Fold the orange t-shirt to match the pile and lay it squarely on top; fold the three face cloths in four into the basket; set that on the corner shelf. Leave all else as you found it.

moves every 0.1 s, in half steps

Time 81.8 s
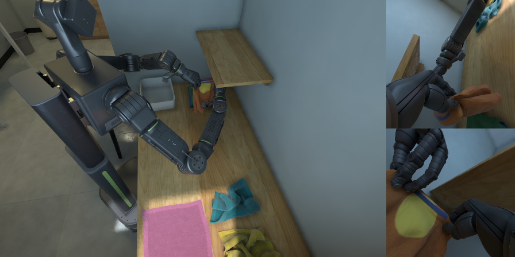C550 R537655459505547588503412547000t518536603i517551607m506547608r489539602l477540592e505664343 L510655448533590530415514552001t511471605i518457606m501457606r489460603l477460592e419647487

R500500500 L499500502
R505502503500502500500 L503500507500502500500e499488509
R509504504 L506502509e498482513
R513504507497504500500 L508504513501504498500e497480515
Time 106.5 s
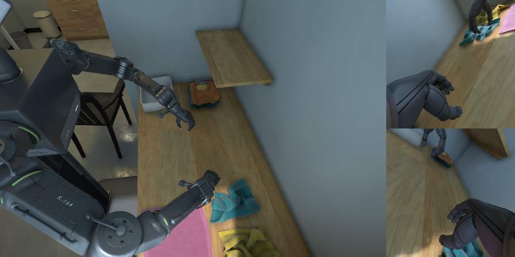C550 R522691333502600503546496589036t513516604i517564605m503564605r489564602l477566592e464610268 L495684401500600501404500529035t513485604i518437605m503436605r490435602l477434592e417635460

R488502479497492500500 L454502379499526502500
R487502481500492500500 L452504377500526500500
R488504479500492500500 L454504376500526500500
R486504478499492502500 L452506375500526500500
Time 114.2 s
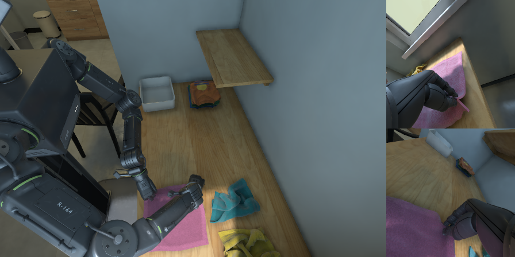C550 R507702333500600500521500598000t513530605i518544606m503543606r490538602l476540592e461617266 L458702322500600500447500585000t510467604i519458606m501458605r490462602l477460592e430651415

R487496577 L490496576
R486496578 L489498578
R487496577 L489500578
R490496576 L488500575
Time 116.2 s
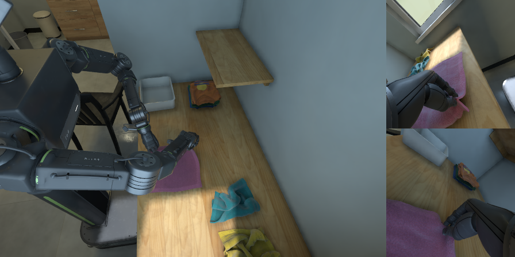C550 R502701390500600500524500597000t513530605i518544606m503543606r490538602l476540592e470618311 L454701379500600500447500585000t510467604i519458606m501458605r490462602l477460592e413633463

R497498505
hold
R498498499
hold
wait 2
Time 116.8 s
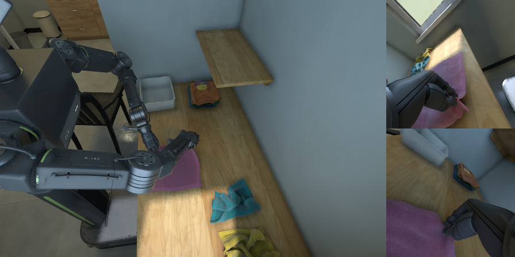C550 R502701391500600500524500597000t513530605i518544606m503543606r490538602l476540592e469618312 L454701380500600500447500585000t510467604i519458606m501458605r490462602l477460592e413632464

hold
R498498496 L497500498
R497498493 L498502496
hold
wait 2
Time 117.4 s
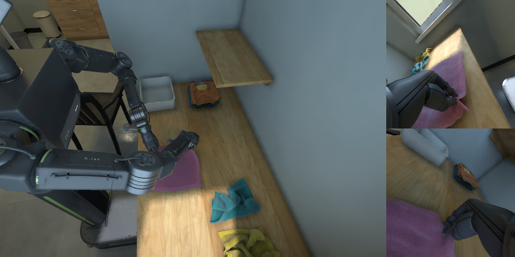C550 R502701390500600500524500597000t513530605i518544606m503543606r490538602l476540592e470618311 L454701379500600500447500585000t510467604i519458606m501458605r490462602l477460592e413632463

hold
R498492496 L498494496
R497488493e507486497 L499490494
R498482489 L499484492
R498478486 L500480490
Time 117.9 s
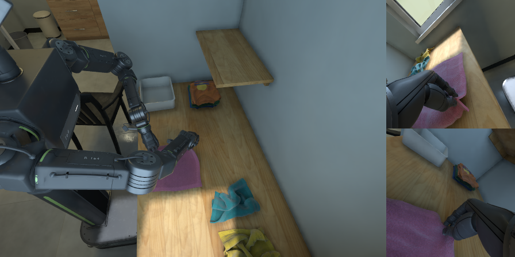C550 R502700390500600500524500597000t513530605i518544606m503543606r490538602l476540592e471616310 L454701379500600500447500585000t510467604i519458606m501458605r490462602l477460592e414632463

R500474483 L500474486
R500470480 L501470481
R501466474 L502466477
R502462470 L501464474
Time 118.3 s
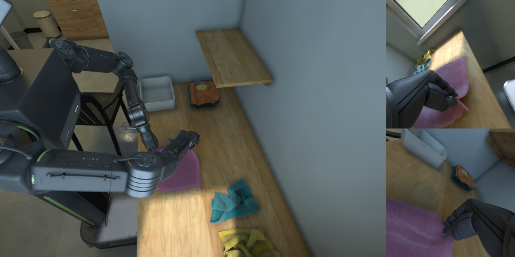C550 R503695386500600500525500597000t513530605i518544606m503543606r490538602l476540592e472612306 L454695376500600500447500585000t510467604i519458606m501458605r490462602l477460592e415632463

R502462467 L502464470
R502464462 L502464467
R504464461 L501464464
R503464458 L502464462
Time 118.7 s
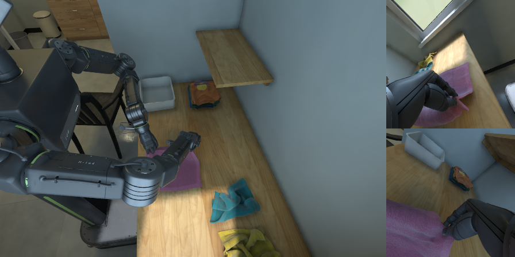C550 R503689380500600500525500597000t513530605i518544606m503543606r490538602l476540592e474606299 L455689371500600500447500585000t510467604i519458606m501458605r490462602l477460592e419633460

R504468456e501474457 L505468459
R504474454e500478458 L503474458
R504486454 L503486458
R504498456 L502498460
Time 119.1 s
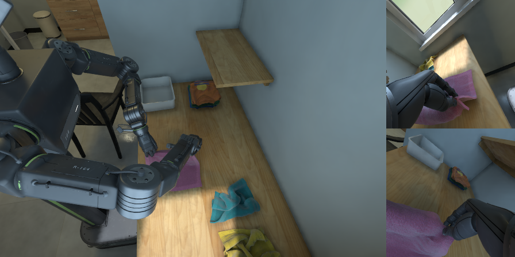C550 R505685373500600500525500597000t513530605i518544606m503543606r490538602l476540592e474602292 L456685364500600500447500585000t510467604i519458606m501458605r490462602l477460592e423635455

R503514458 L504514461
R503526458 L502526462
R505534459 L504536464
R504538461 L501538464
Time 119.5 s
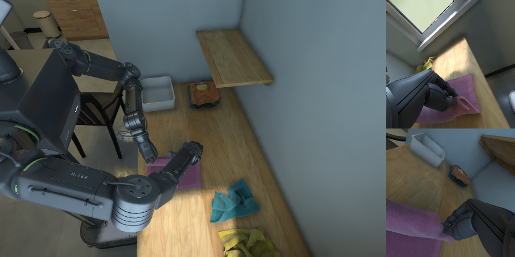C550 R505688366500600500524500597000t513530605i518544606m503543606r490538602l476540592e472605286 L456688358500600500447500585000t510467604i519458606m501458605r490462602l477460592e426639449

R504536461 L503538465
R502536462 L502536467
R501534464 L503534468
R502534467 L502532470
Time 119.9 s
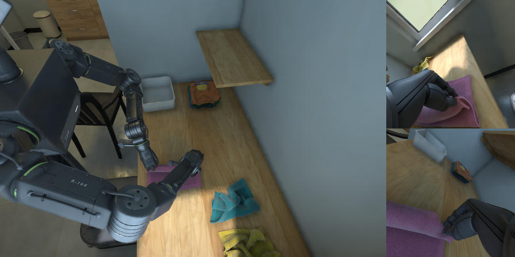C550 R506694359500600500524500597000t513530605i518544606m503543606r490538602l476540592e470611282 L457695352500600501447499585000t510467604i519458605m501458605r490462602l477460592e426643443

R502532470 L501530471e507512473
R503528472 L502528477
R502524477 L501524481
R501520481 L499520484
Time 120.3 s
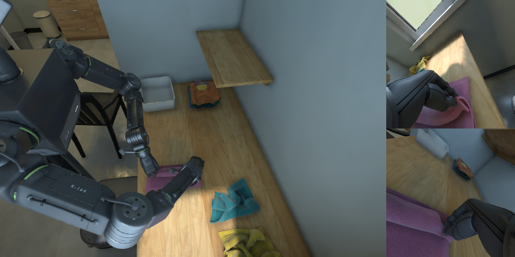C550 R507700354500600500524500597000t513530605i518544606m503543606r490538602l476540592e468615280 L458701347500600501447500585000t510467604i519458605m501458605r490462602l477460592e427645438

R499516487 L498516489
R500512490 L500512493
hold
L500502497
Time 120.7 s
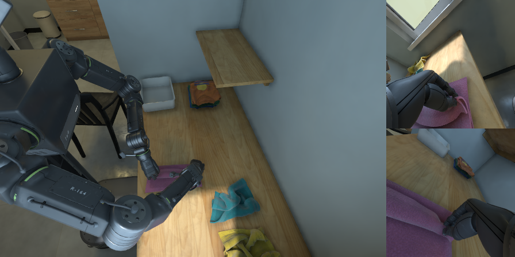C550 R507703352500600500524500597000t513530605i518544606m503543606r490538602l476540592e467618280 L458703345500600501447500585000t510467604i519458605m501458605r490462602l477460592e427647436

hold
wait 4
R498498503 L498498503
hold
hold
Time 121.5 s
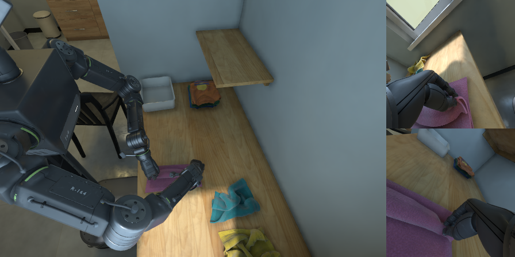C550 R508703352500600500524500597000t513530605i518544606m503543606r490538602l476540592e467618280 L458703345500600500447500585000t510467604i519458605m501458605r490462602l477460592e427647436

hold
hold
R497500500t504533483i498481491m501490495r499502500l500502500 L497502500t507469483i497518491m503507496r499498500l499498500
Rt502514493i499496497m500503498r499509501l498512502 Lt505488494i499500499m502496499r499488502l498490502
R497504500t500490500i500516501m500515500r499520501l499521501 L498504499t503511500i500482501m500480501r499475502l499477501
